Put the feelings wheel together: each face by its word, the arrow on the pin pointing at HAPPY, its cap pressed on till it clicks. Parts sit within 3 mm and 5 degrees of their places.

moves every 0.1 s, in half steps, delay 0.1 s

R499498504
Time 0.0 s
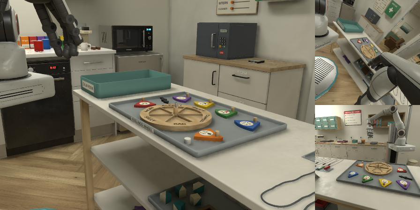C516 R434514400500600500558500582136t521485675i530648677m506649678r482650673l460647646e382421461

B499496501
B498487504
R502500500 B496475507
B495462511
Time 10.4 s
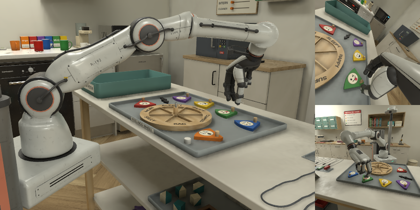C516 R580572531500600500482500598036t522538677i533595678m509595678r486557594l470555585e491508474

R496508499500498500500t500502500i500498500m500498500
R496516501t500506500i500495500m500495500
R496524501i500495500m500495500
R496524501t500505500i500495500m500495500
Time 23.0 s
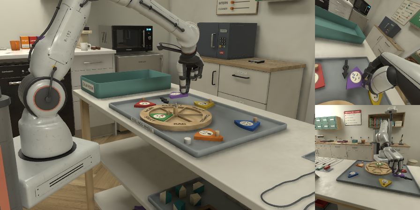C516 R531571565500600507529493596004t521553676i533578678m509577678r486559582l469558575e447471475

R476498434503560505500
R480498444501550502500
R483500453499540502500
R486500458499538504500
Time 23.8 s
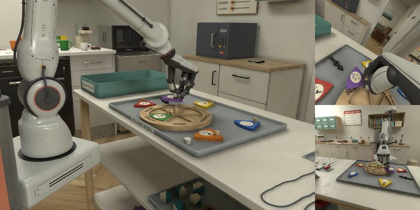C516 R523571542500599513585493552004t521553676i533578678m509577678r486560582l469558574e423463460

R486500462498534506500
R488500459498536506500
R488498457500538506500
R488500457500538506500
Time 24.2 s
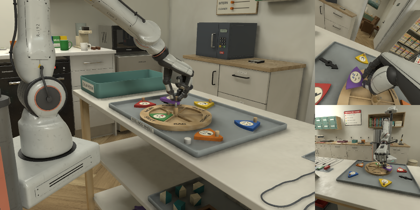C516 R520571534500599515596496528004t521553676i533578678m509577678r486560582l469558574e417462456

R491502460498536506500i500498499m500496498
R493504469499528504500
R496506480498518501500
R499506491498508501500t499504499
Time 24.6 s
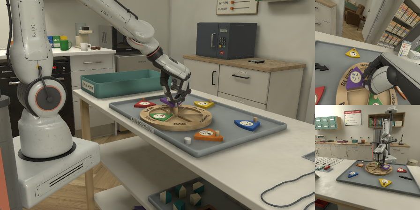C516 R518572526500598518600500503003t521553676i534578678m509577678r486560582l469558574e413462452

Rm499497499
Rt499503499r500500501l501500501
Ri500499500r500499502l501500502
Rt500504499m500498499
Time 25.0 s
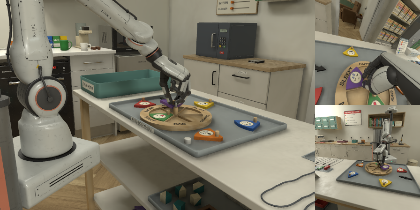C516 R518573525500599517600500500004t521552677i534577677m508577678r486560582l469558574e413462453

hold
hold
R501502498501502496500
R499506498504502493500
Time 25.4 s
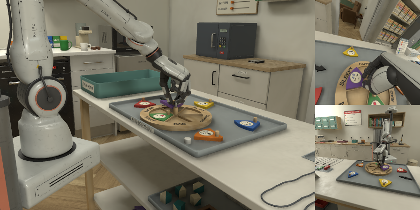C516 R518573525500599517600500500004t521552677i534578678m508577678r486559584l469558576e413462453

R499510498505502491500
R498512499505502491500
R498516499
R499516498504500499500
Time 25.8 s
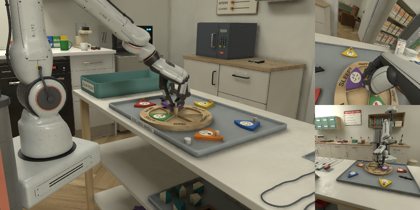C516 R518575525506598520600494498004t521552677i534578678m508577678r486559584l469558576e412462452

R500510494
R501502490500500500500
R500500492494500498500
R501500496490500499500
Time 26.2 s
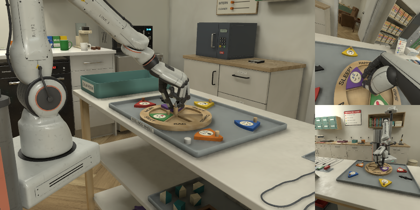C516 R518577524506598521600494498004t521552677i534578678m508577678r486559584l469558576e413462452

R499504504487500500500
R498508506487500500500
R499506504492500500500t500504499i499497499m500498499
hold
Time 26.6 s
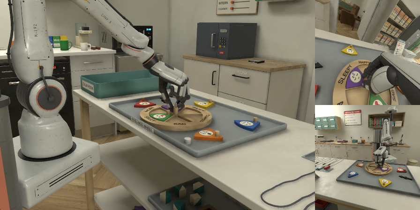C516 R518578524507599513600494498003t521553676i534578678m508576677r486559584l469558576e415462454

hold
R500502500t500502499i499498499m500499499
Rt500501500i500499500m500499500
R500498500t500499500i500501500m500501500
R500492500t500499500i500502500m500502500
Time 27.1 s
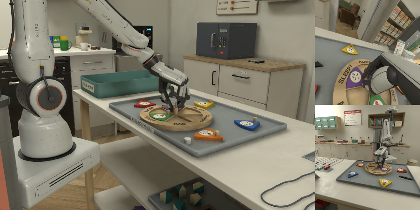C516 R518578524507599512600493499004t521552677i534579678m509576677r486559584l469558576e415462454

R500480500t500498500i500502500m500503500
R498466501500504500500t500497500i500502500m500503500
R490462514499522502500t500494500i500506500m500507500r500499502l500499501
R479466529500540506500t500490500i500511500m500512501r500498504l500499502
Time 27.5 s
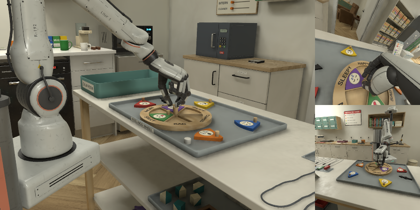C516 R518573524507599512600493495010t521549677i534581678m509580677r486559584l469558576e414462453

R470482543500554508500t501492500m500511501r500499507l500499502
R466494550499562510500r500499506l500500502
R464500550499564510500i499502500r500500503l500500502
R464502550499564510500r500500503l501500502
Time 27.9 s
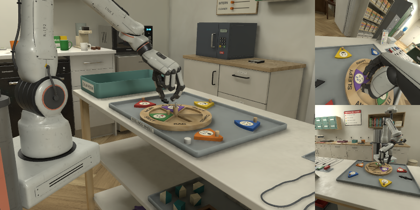C516 R511570533506599510589499455030t521541676i534592678m509592678r486557591l469557579e420463460

R464502550497566510500l501500502
R464502550497566510500l500500502
R464502550500564508500l500500502
R464502548500564508500l500500502
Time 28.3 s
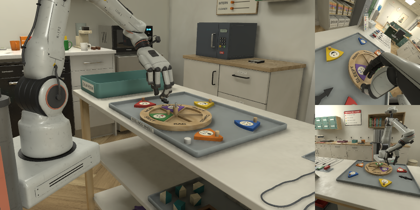C516 R503570544505600506557503418031t521540676i533592678m509592678r486557594l469557582e429467478

R464502548498564508500
R464502548498564508500l501499501
R464502548498564506500l501499501
R465502546498566506500l501499501
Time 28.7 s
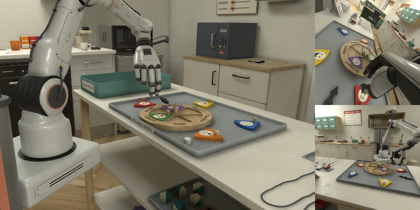C516 R495570554503600503512503401031t521540676i533592678m509592678r486557594l469556583e437475495

R465502546498566506500
R468504544498562506500
R471512539499554504500
R475520532499546502500
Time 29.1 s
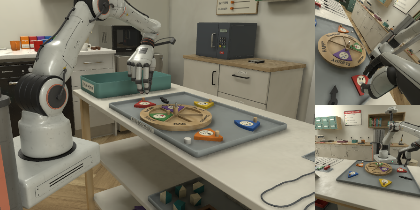C516 R488570564501600500465500406031t521540676i533592678m509592678r486557594l470555584e444486507

R484524518501528502500
R494522506501512502500
R500514500
R501504498502502501500
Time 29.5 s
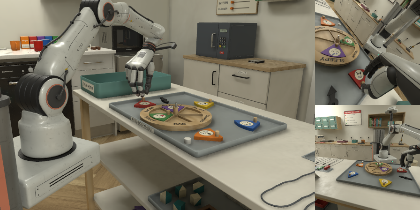C516 R485575568500600499449499414031t521540676i533592678m509592678r486557594l470555584e448491512

hold
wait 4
R501498498
R501498496
hold
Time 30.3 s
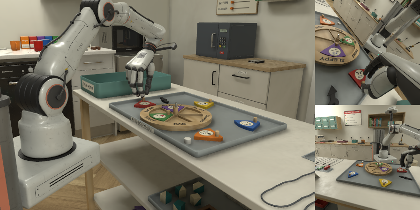C516 R485575568500600500449500414031t521540676i533592678m509592678r486557594l470555584e448491512

hold
hold
R501504504t500505500i500495500m500495500
R501512511
R500520508t500504500i500495500m500495500
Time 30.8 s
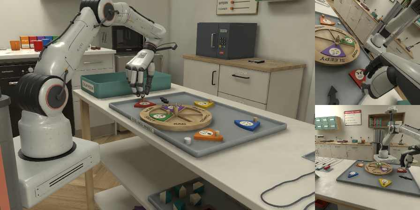C516 R485576568500600500448500414028t522542677i533591678m509591678r486557594l470555584e448491512

R499522502t500504500i500495500m500495500
R501518498t500504500i500495500m500495500
R499514498t500504500i500494500m500494500
Rt500504500i500494500m500494500
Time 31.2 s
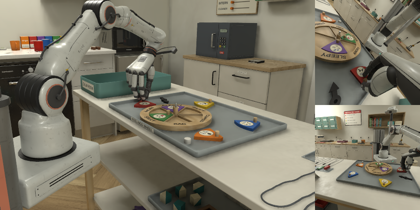C516 R485580570500600499449499414015t522548677i533584678m509583678r486557594l470555584e449494514

R501500498t499504500i500494500m500494500
Rt499504500i500494500m500494500
Rt500501499i500499499m500499499
Rt501505498i499498499m500498498r500500498l500500499
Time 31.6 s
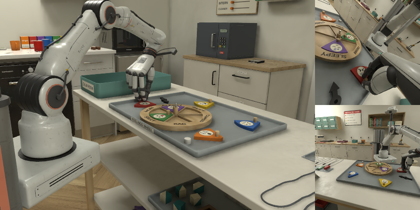C516 R485581570500600499448499414005t521551677i534578679m509577679r486557594l470555584e449494514

R499498498t501507498r500500496l501500496
R499492498m500497498r500500496
R499478498i500497499m500497499r500500496l501501496
R501464498500496500500r500500496l501501496
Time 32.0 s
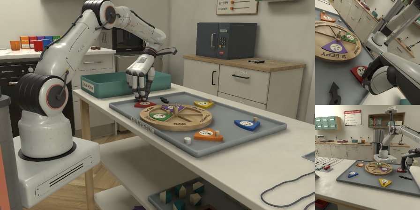C516 R485581569500600500449499414004t522552676i533577678m509577678r486557590l470556581e449493513

R505450489502480501500t500505499r500500496
R508446480502460501500r500501496l500501497
R512460474502446501500
R513484471499438502500r499501497l500501498
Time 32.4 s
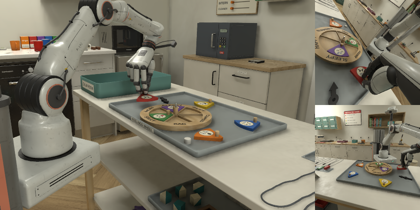C516 R486571568499600501462501407003t522553676i534577678m509577678r487557585l470557576e446489510

R516498469499434502500
R514500469502434501500r499502498l500501499
R514498469502434499500
R513498471502434499500
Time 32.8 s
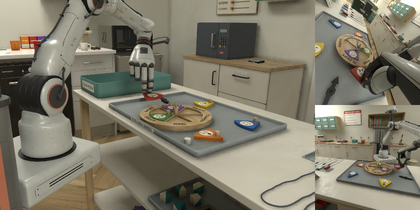C516 R489570562497600502509502400003t522553677i534577678m509577678r486558582l470558574e439480503

R515498471502434501500
R516498469502434501500
R514498469504436499500
R514498469505434497500
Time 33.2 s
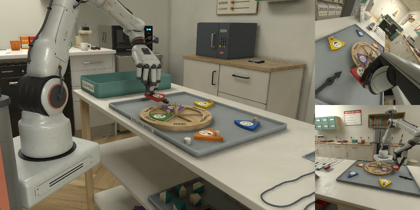C516 R493570556495600502556505417003t522553677i534577678m509577678r486559582l469559574e432471490

R514498469505434497500
R514498469504434499500
R514498469506434500500
R514498469507436498500
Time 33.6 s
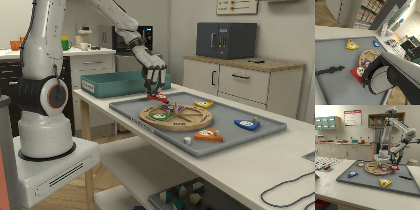C516 R496570549493600503589507454003t522553677i534577678m509577678r486559582l469559574e425465473

R514498469509436499500
R514498469509436499500
R513498471507440498500
R512498474506446500500
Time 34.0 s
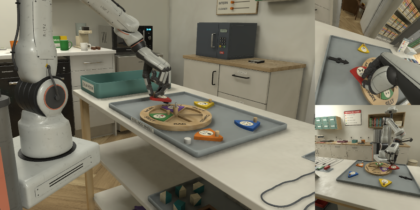C516 R499570543492600504600508501003t522553677i534577678m509577678r486559582l469559574e418462457

R511498478506452500500
R510498480507460498500
R510498482507466498500
R509498484506470500500
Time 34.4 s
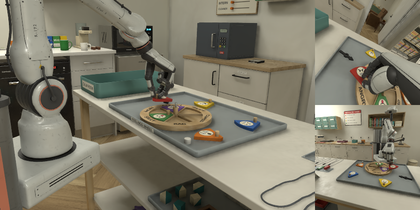C516 R501570539490599504592507538003t522553677i534577678m509577678r486559582l469559574e412463451

R509498484506470500500
R507500483504470499500
R507500483504470499500
R509500486504470499500
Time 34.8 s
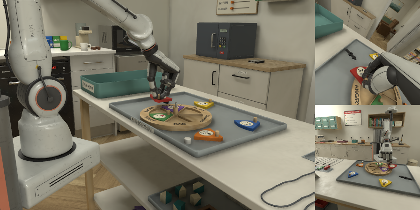C516 R503570535490599505581505558003t522553677i534577678m509577678r486559582l469559574e411463451

R509500486504468499500
R507500483506464500500
R510498482506462500500
R510498482506462500500
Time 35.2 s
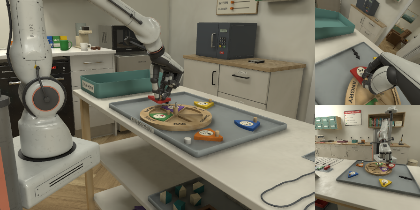C516 R504570533489599505567503574003t522553677i534577678m509577678r486559582l469559574e413462453

R510500480506456500500
R511500476506448500500
R514500475508444500500
R515500473508440500500
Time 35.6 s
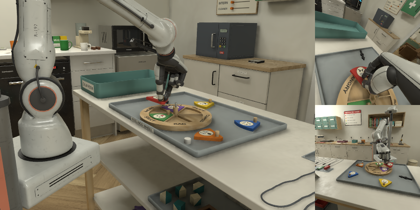C516 R506569528489599506535498594003t522553677i534577678m509577678r486559582l469559574e421463457

R515502471508438500500
R513502471508438500500
R512504474508446500500
R508510480506456500500
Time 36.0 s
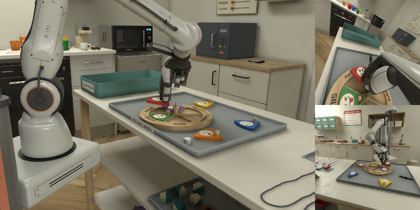C516 R510569523487599508491491599003t522553677i534577678m509577678r486559582l469559574e436465460

R505516485504468501500
R502518492501482502500
R501514496499492502500
R499506498
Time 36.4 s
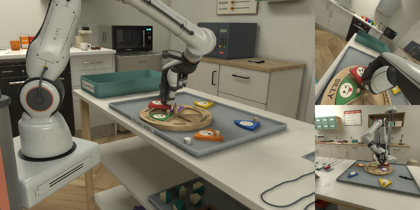C516 R511572520486599509467487594003t522553677i534577678m509577678r486559582l469559574e447468462

Rt501505498r500501499
hold
hold
hold
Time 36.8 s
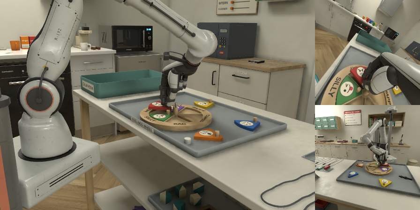C516 R511573519485599508466487593003t522553676i534577678m509577678r486560581l469559574e448469463

hold
hold
R498500501
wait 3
R496506499501496498500
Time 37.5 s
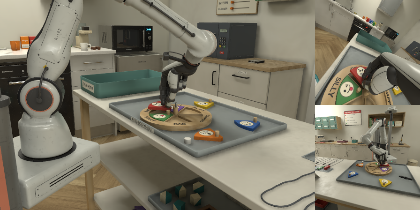C516 R511573520485599508466487593003t522552676i534577678m509577678r486560581l469559574e448469463

R496514501502494499500
R498518501
R500516500
R503508497
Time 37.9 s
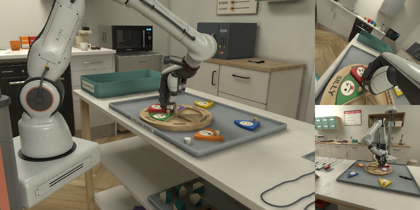C516 R511577520486599509464487592003t522552676i534577678m509577678r486560581l469559574e449469463

R506502494t501503499m500499499r500500501
R506500495499500496500l501499501
R502502499496500493500r500499502l501499502
R496502501495500488500
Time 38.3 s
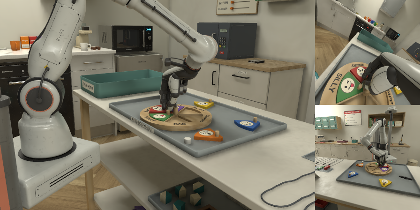C516 R512578519487599508463488592003t523552676i534577678m509577678r486560582l470558575e450470463

R493504502495500488500
R493502502497500491500
R498500501
hold
